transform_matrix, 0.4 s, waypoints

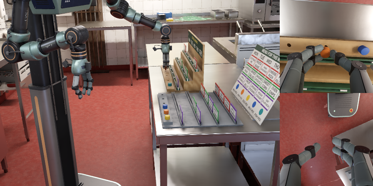R 276 -240 169, 0 0 -100, -2 100 0, 26, tips 0 -22 146, 12 21 147, -12 21 147. L 319 643 55, 0 -1 -100, -41 91 -1, 12, tips 0 15 145, 12 -14 147, -12 -14 146. Base. Camera 976 -1212 594, -39 85 -35, 91 40 -4
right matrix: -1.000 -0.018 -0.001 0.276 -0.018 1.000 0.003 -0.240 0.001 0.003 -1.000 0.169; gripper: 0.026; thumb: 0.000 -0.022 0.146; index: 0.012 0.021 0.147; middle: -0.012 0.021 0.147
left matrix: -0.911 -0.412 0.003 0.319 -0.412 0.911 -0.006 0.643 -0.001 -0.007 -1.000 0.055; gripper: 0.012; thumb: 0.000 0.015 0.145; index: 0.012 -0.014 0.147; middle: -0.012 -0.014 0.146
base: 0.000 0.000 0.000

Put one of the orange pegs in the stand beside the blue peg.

right matrix: -1.000 -0.018 -0.001 0.276 -0.018 1.000 0.004 -0.241 0.001 0.004 -1.000 0.169; thumb: 0.000 -0.023 0.146; index: 0.012 0.021 0.146; middle: -0.012 0.021 0.146
left matrix: -0.911 -0.412 0.003 0.318 -0.412 0.911 -0.001 0.644 -0.002 -0.002 -1.000 0.054; gripper: 0.000; thumb: 0.000 0.006 0.142; index: 0.012 -0.007 0.144; middle: -0.012 -0.008 0.144
